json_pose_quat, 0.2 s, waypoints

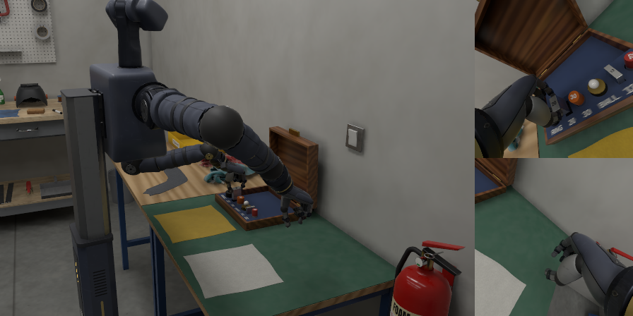R 411 -400 1007, 0 0 -100, 100 0 0, 17, tips 15 24 124, 15 69 125, 7 43 74, -10 40 66, -21 39 59. L 498 126 907, 11 12 -99, -99 7 -10, 17, tips 16 -25 124, 16 -69 125, 6 -45 62, -10 -43 56, -22 -42 51. Camera -332 -1385 1607, 46 83 -31, 88 -48 1
{"right": {"position": [0.411, -0.400, 1.007], "rotation": [0.000, 0.706, 0.708, 0.000], "gripper": 0.017, "thumb": [0.015, 0.024, 0.124], "index": [0.015, 0.069, 0.125], "middle": [0.007, 0.043, 0.074], "ring": [-0.010, 0.040, 0.066], "little": [-0.021, 0.039, 0.059]}, "left": {"position": [0.498, 0.126, 0.907], "rotation": [0.081, -0.682, 0.727, 0.009], "gripper": 0.017, "thumb": [0.016, -0.025, 0.124], "index": [0.016, -0.069, 0.125], "middle": [0.006, -0.045, 0.062], "ring": [-0.010, -0.043, 0.056], "little": [-0.022, -0.042, 0.051]}}

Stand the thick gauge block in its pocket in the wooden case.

{"right": {"index": [0.015, 0.068, 0.125], "middle": [0.007, 0.043, 0.073], "little": [-0.021, 0.040, 0.059]}, "left": {"position": [0.495, 0.124, 0.904], "rotation": [0.076, -0.685, 0.725, 0.007], "gripper": 0.002, "thumb": [0.017, -0.045, 0.119], "index": [0.018, -0.049, 0.120], "middle": [0.007, -0.045, 0.062], "little": [-0.021, -0.041, 0.051]}}
